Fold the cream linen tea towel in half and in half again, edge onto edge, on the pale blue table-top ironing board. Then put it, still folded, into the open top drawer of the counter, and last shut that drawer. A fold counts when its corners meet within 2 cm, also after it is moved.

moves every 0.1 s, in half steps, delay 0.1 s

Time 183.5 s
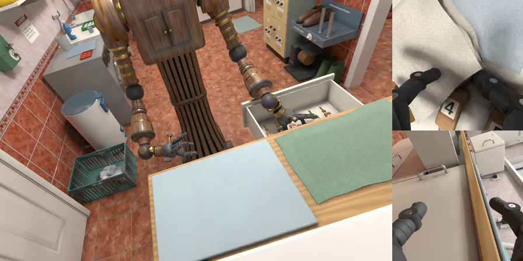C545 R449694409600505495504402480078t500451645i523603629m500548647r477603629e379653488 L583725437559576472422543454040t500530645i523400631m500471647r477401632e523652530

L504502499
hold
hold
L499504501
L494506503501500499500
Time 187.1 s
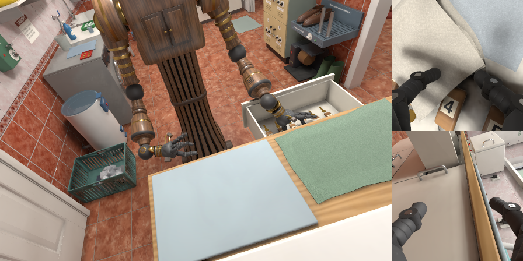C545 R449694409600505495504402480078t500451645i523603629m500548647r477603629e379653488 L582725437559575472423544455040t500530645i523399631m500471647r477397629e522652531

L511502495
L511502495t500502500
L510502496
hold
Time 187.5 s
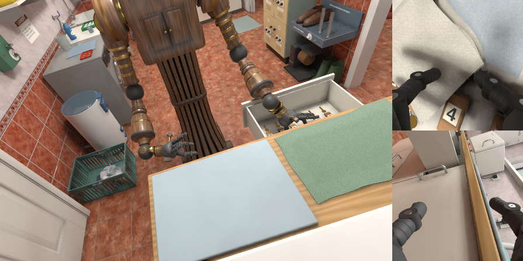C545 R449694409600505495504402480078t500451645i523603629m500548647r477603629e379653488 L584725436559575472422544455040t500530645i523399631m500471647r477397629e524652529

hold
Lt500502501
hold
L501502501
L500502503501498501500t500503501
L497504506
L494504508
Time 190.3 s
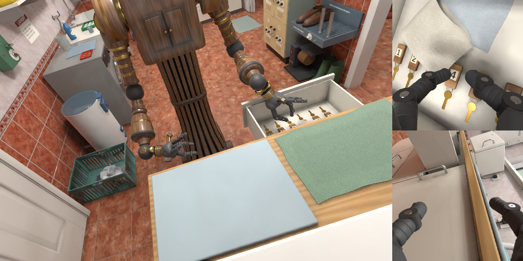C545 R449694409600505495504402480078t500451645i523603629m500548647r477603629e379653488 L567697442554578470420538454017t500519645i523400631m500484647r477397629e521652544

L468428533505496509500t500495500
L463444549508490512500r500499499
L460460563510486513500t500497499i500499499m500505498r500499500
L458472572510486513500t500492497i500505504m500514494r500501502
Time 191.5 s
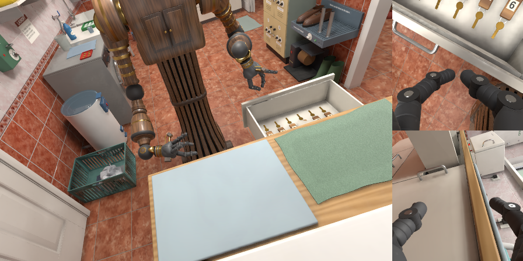C545 R449694409600505495504402480078t500451645i523603629m500548647r477603629e379653488 L542681486536593493422526443005t500513645i523399630m500489646r477398630e525639575

L486574532497500503500
L494582511494500500500
L497572503
L499550501496500498500
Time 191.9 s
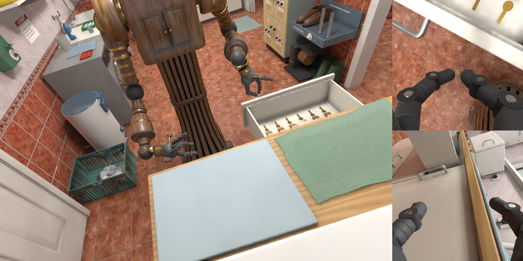C545 R449694409600505495504402480078t500451645i523603629m500548647r477603629e379653488 L540696491535593491422524442006t500513645i523399630m500489646r477397629e517638581

L500526500
hold
hold
hold
L503498492497500500500
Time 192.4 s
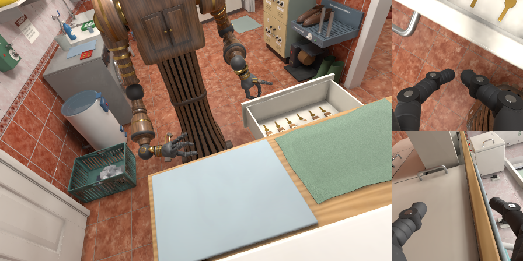C545 R449694409600505495504402480078t500451645i523603629m500548647r477603629e379653488 L540701491536593490422524442006t500513645i523399630m500489646r477397629e513639582

L505498485496500501500
L506500475493500501500
L508500468491502503500
L509498463490502501500
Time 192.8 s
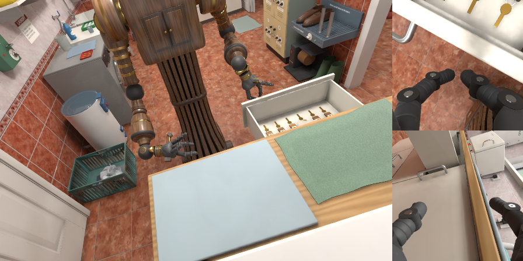C545 R449694409600505495504402480078t500451645i523603629m500548647r477603629e379653488 L541700487535593487422521441006t500513645i523399630m500489646r477397629e514639580

L511498459490502501500
L513498447486502502500
L516498435483502502500
L518498428483500502500
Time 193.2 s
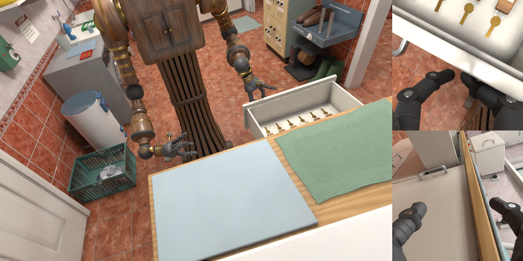C545 R449694409600505495504402480078t500451645i523603629m500548647r477603629e379653488 L543701479534592479421515441006t500513645i523399630m500489646r477397629e518641576

L518498428483502502500
R500500500 L518498428482502504500t500501501
L518498428482502504500
L518496428480502502500
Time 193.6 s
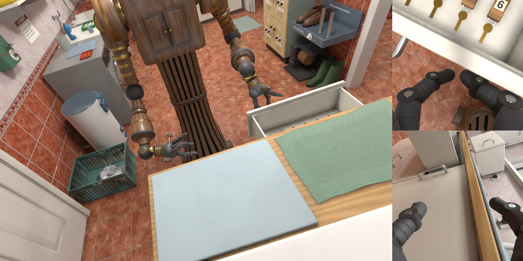C545 R449694409600505495504402480078t500451645i523603629m500548647r477603629e379653488 L547701463531589467420506441005t500512644i523399630m500489646r477397629e521644568

L516498430480504502500t500502501
L515498431483504502500t500503501
L516498433483502502500
L516498430483502502500
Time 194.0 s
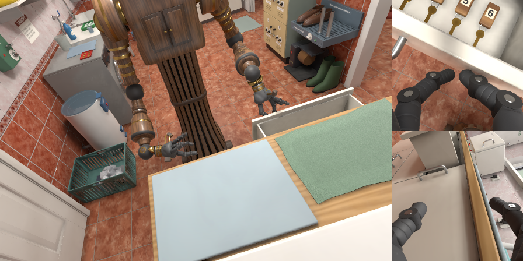C545 R449694409600505495504402480078t500451645i523603629m500548647r477603629e379653488 L550701448529584455418497443004t500511644i523399630m500489646r477397629e523647560

L516500430484504501500t500504501
L516498430483504500500
L516500433482504501500t500505501
L516500433483504502500t500505502
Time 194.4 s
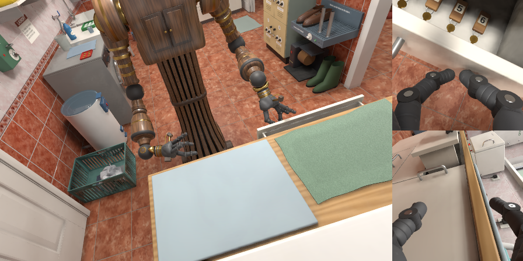C545 R449694409600505495504402480078t500451645i523603629m500548647r477603629e379653488 L554701433527578444417489445004t500511644i523399630m500489646r477397629e524650550

L515500434484504501500t500505502
L511498445487502501500
L507498461492502500500t500505502
L503500480
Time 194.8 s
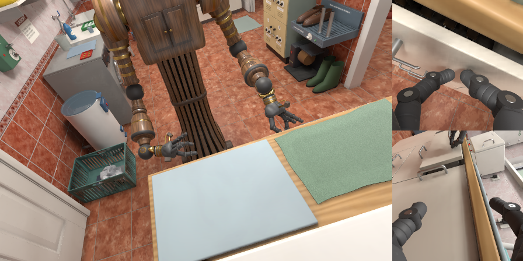C545 R449694409600505495504402480078t500451645i523603629m500548647r477603629e379653488 L557700419524572435416482449006t500513645i523399630m500489646r477397629e525651541

L502500496497500500500t500505502
L500500500
hold
Lt500503501
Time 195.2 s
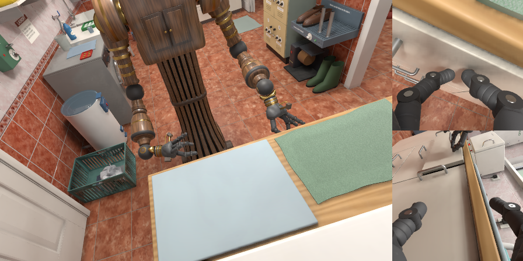C545 R449694409600505495504402480078t500451645i523603629m500548647r477603629e379653488 L557700417524570433415481450007t500514645i523399630m500489646r477397629e525651539

L502500496
L502500490
L503500489
L502500490t500502500
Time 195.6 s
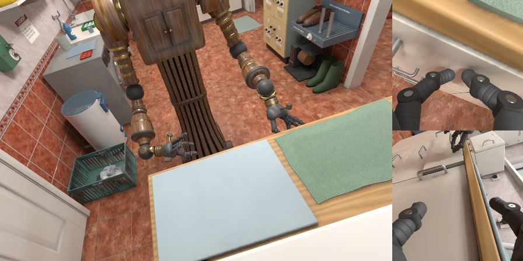C545 R449694409600505495504402480078t500451645i523603629m500548647r477603629e379653488 L558700415524570433415481450007t500514646i523399630m500489646r477397629e524651538

L500502492t500501500
L502502490t500498499
L503500492t500497499
L503500492
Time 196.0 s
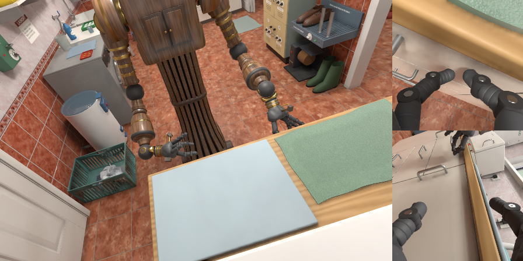C545 R449694409600505495504402480078t500451645i523603629m500548647r477603629e379653488 L558700413524570433415481450008t500515646i523399630m500489646r477397629e524651535

L502500490
L502500490
L503498489
L505498485500500500500
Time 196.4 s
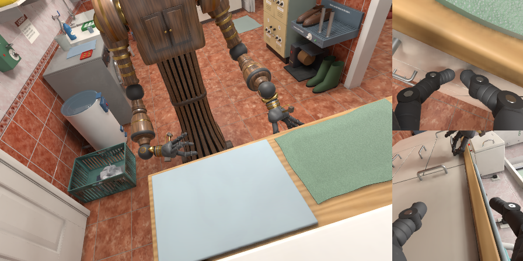C545 R449694409600505495504402480078t500451645i523603629m500548647r477603629e379653488 L558701411524570433415481450005t500512644i523399630m500489646r477397629e524651533

L501500501
hold
Lt500502501
hold
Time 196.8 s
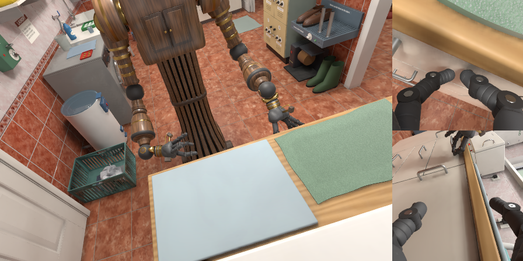C545 R449694409600505495504402480078t500451645i523603629m500548647r477603629e379653488 L558701412524570433415481450005t500512644i523399630m500489646r477397629e524651534

hold
L499498499
L498496507t500511501m500491500
L497494523t500522500m500483500
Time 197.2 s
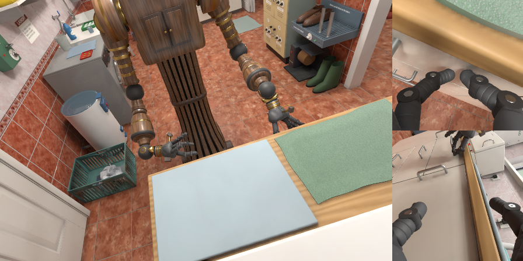C545 R449694409600505495504402480078t500451645i523603629m500548647r477603629e379653488 L558701412524570433415481450005t500512645i523399630m500489646r477397629e524651533

L490490545t500519500
L484484562501498499500t500511499
L484474567504498499500t500503500
L485464566507498499500
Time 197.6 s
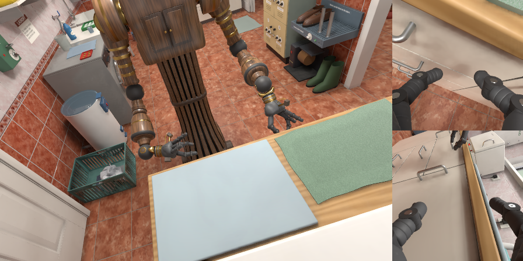C545 R449694409600505495504402480078t500451645i523603629m500548647r477603629e379653488 L556697424525571434416482449039t500530645i523399630m500473646r477397629e526650546

L486458563509498497500
L486454560510496499500
L487456551508496500500
L490466539507498499500
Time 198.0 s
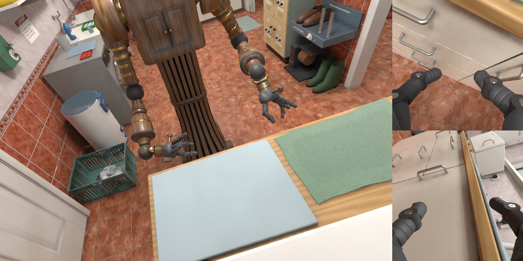C545 R449694409600505495504402480078t500451645i523603629m500548647r477603629e379653488 L553688436527575439417486446040t500530645i523399630m500472646r477397629e529647556

L494480525
hold
hold
hold
